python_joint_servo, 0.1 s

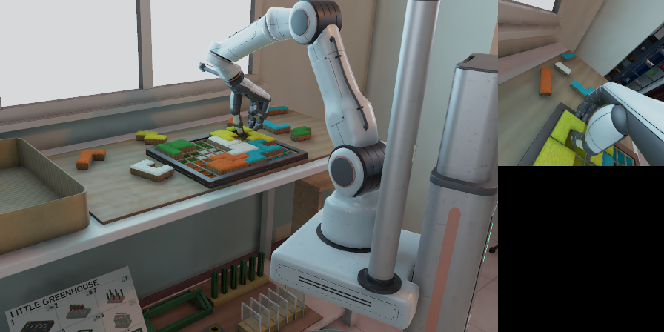R joints 21 25 90 -63 79 80, 578 -343 50, 0 0 -100, -28 -96 0, 28, tips 22 43 176, 34 93 178, 9 92 178, -14 61 79, -31 59 72. Torso joints 360. Base. Camera -276 1069 570, 47 -80 -37, -85 -52 4
arm.servo_j([0.374, 0.444, 1.573, -1.100, 1.382, 1.393])
arm.gripper.move(0.028)
arm.move_thumb(0.022, 0.043, 0.176)
arm.move_index(0.034, 0.093, 0.178)
arm.move_middle(0.009, 0.092, 0.178)
arm.move_ring(-0.014, 0.061, 0.079)
arm.move_little(-0.031, 0.059, 0.072)
torso.move(0.360)
base.move(0.000, 0.000, 0.000)

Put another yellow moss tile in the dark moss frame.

arm.servo_j([0.375, 0.450, 1.568, -1.099, 1.380, 1.392])
arm.gripper.move(0.026)
arm.move_thumb(0.022, 0.042, 0.176)
arm.move_index(0.034, 0.094, 0.178)
arm.move_middle(0.009, 0.093, 0.178)
arm.move_ring(-0.015, 0.061, 0.079)
arm.move_little(-0.030, 0.059, 0.072)
